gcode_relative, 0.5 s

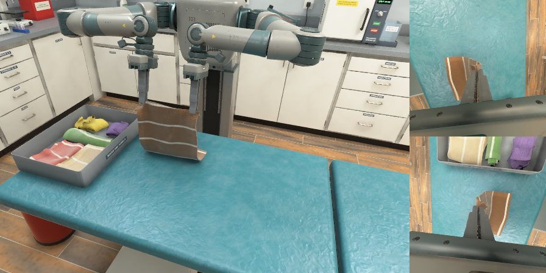R 556 -95 268, 24 0 -97, -97 0 -24, 3. L 550 107 260, 25 1 -97, 97 0 25, 4. Base. Camera 1352 409 724, -79 -25 -56, -32 95 3

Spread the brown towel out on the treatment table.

T1 G91 G1 X60.6 Y0.1 Z-54.6 A-0.1 B-3.7 C0.4 S1.4
T2 G91 G1 X61.0 Y0.7 Z-54.5 A0.0 B-3.4 C0.1 S2.7
